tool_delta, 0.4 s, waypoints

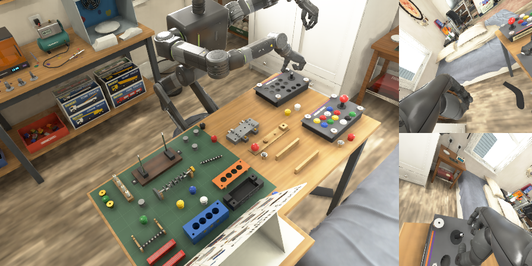R 379 847 1238, 0 100 -1, 99 0 17, 29, tips 16 16 107, 16 77 108, 6 44 75, -10 41 65, -21 39 59. L 498 742 1482, 0 100 -1, -84 0 54, 0, tips 12 -44 121, 24 -47 125, 7 -54 126, -10 -42 61, -22 -40 55. Base. Camera 1735, -7 70 71, 99 10 0

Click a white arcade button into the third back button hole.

R500501500500500500505t501496507i499507509m500500500r500499501l500500501 L500500500500500500501t500501500i500500500m500503498l501500499 B500500500
